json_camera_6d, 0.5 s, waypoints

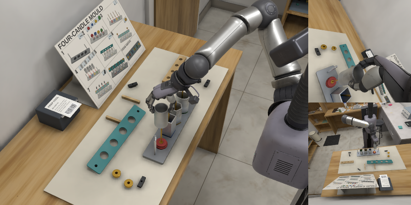R 25 22 1168, 0 69 72, -100 -7 7, 40, tips 12 14 104, 20 67 105, 5 67 105, -8 36 47. Base. Camera 1063, 0 -69 -72
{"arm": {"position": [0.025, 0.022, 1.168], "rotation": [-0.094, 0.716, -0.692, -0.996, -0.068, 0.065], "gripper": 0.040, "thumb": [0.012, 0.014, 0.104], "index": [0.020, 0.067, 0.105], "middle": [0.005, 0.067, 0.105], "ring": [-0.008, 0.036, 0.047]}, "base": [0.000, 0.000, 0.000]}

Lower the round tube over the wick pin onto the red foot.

{"arm": {"position": [0.026, 0.056, 1.202], "rotation": [-0.094, 0.716, -0.692, -0.996, -0.068, 0.065], "gripper": 0.025, "thumb": [0.013, 0.028, 0.102], "index": [0.019, 0.060, 0.105], "middle": [0.005, 0.060, 0.104], "ring": [-0.008, 0.036, 0.047]}, "base": [0.000, 0.000, 0.000]}
